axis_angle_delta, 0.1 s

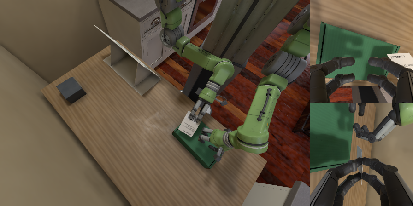R 349 10 992, 84 -2 -55, 55 -2 84, 0, tips 18 -3 145, 18 7 146, -18 6 146, -18 -5 146. L 405 116 944, 0 -22 -97, -3 -97 22, 24, tips 19 20 131, 18 -20 130, -18 -20 131, -18 20 131. Base. Camera 632 -58 1625, -36 -19 -91, -51 86 2

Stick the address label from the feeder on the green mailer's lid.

right position: 0.1 0.4 0.0; rotation: -1.00 0.01 -0.07 0.2; thumb: 0.0 1.5 -0.8; index: 0.0 -2.5 -1.5; middle: 0.0 -2.4 -1.5; ring: 0.0 1.7 -0.8
left position: 0.0 0.4 -0.1; rotation: -0.99 0.11 -0.01 0.3; gripper: 2.4; thumb: 0.0 0.0 0.0; index: 0.0 0.0 0.0; middle: 0.0 0.1 0.0; ring: 0.0 0.0 0.0
base: 0.1 3.5 -3.0
